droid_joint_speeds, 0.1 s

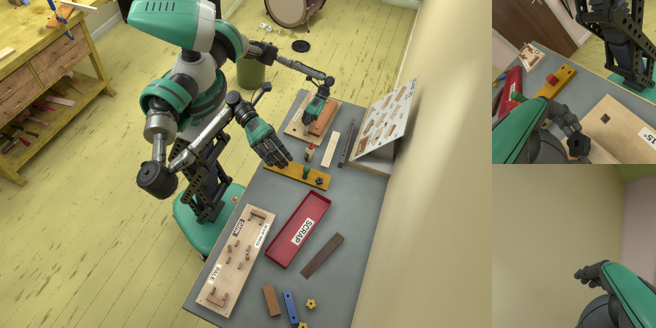R joints 83 66 -56 133 -163 103 -79, 480 -297 610, 81 -14 -57, 32 -71 63, 96, tips 15 -12 123, 21 106 124, 4 106 125, -13 107 122, -28 104 102. L joints 30 50 -33 66 92 -91 -108, 409 361 90, -1 1 -100, 27 96 0, 33, tips 15 -22 124, 24 -70 125, 6 -70 125, -10 -42 56, -22 -42 51. Torso joints 453. Base. Camera 627 -888 1375, -25 54 -81, 91 42 0

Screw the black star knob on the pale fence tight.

[-0.01, 0.01, 0.00, -0.01, 0.00, -0.02, 0.00, 0.00, 0.000, 0.000, 0.000, 0.000, 0.000, 0.000, 0.000, 0.000, 0.000, 0.000, 0.000, 0.000, 0.000, 0.000, 0.000, -1.01, 0.44, 0.57, 0.86, 0.16, 1.37, 1.69, 0.57, -0.001, 0.036, 0.000, 0.000, -0.048, 0.000, 0.000, -0.036, 0.000, 0.002, 0.022, 0.022, -0.004, 0.010, 0.011, 0.000, 0.000, 0.000, 0.00]
